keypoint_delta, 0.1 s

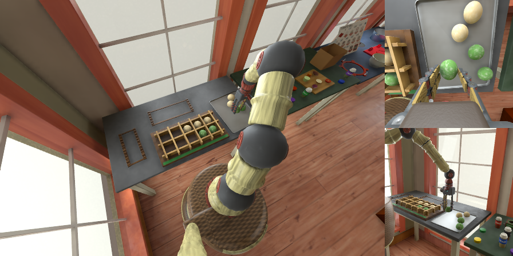R 321 813 629, 0 100 0, 90 0 43, 50. Base. Camera 1727, 0 87 50, 100 0 0

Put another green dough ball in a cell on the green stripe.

R450495470503500500495500496 B500500500
